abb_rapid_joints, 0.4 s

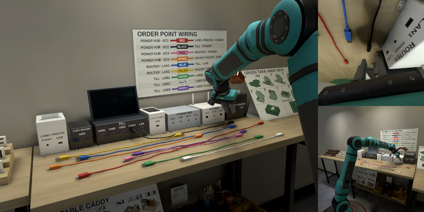R joints 13 19 89 -33 51 65, 877 -290 69, 27 -50 -82, 88 48 0, 26. Camera -97 413 330, 93 -32 -19, -34 -94 -5
MoveAbsJ [13.3,19.1,89.2,-32.7,51.4,64.6], vmax, fine, tool0;
g_MoveTo 25.6;

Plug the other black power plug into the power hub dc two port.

MoveAbsJ [13.4,19.5,89.0,-33.3,51.7,65.6], vmax, fine, tool0;
